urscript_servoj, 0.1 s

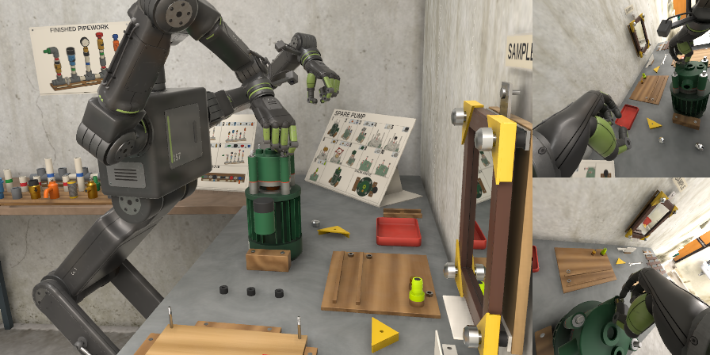R joints 145 6 -115 115 109 -83 133, 369 -30 258, 0 0 -100, 76 -65 0, 2, tips 18 35 106, 19 58 108, 7 45 63, -10 43 56, -22 42 51. L joints 115 86 -79 114 118 -75 4, 371 297 337, 0 -26 -97, -82 55 -15, 8, tips 18 -30 106, 18 -64 108, 6 -44 74, -10 -40 66, -22 -39 60. Torso joints 325. Base. Camera 724 -1033 487, -36 90 -25, 93 36 -5
servoj([2.5308, 0.1000, -2.0144, 2.0088, 1.9084, -1.4443, 2.3163]) # right
rq_move(250) # right
set_thumb([0.018, 0.035, 0.106]) # right
set_index([0.019, 0.058, 0.108]) # right
set_middle([0.007, 0.045, 0.063]) # right
set_ring([-0.010, 0.043, 0.056]) # right
set_little([-0.022, 0.042, 0.051]) # right
servoj([2.0047, 1.5043, -1.3874, 1.9971, 2.0663, -1.3128, 0.0725]) # left
rq_move(233) # left
set_thumb([0.018, -0.030, 0.106]) # left
set_index([0.018, -0.064, 0.108]) # left
set_middle([0.006, -0.044, 0.074]) # left
set_ring([-0.010, -0.040, 0.066]) # left
set_little([-0.022, -0.039, 0.060]) # left
set_torso([0.325])
set_base([0.000, 0.000, 0.0000])

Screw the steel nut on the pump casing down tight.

servoj([2.5291, 0.0634, -2.0258, 1.9620, 1.9637, -1.4819, 2.3789]) # right
rq_move(255) # right
set_thumb([0.018, 0.040, 0.103]) # right
set_index([0.020, 0.050, 0.103]) # right
set_middle([0.007, 0.044, 0.064]) # right
servoj([2.0043, 1.5056, -1.3879, 1.9963, 2.0672, -1.3124, 0.0703]) # left
rq_move(232) # left
set_thumb([0.018, -0.030, 0.107]) # left
set_little([-0.021, -0.039, 0.060]) # left
set_base([0.000, 0.000, 0.0001])
